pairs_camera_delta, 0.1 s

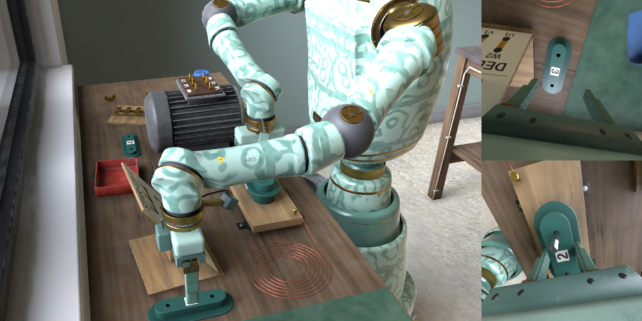R 44 29 1236, -1 87 50, -96 14 -26, 46. L -95 203 886, -1 87 50, 28 48 -83, 88. Base. Camera 716, 0 -87 -49

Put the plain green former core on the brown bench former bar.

R: position x=+0 y=+0 z=+0 rotation rx=-0.1 ry=+0.0 rz=+0.0 grip=-10 | L: position x=+0 y=+3 z=+2 | base forward=+0 left=+0 turn_left=+0.0
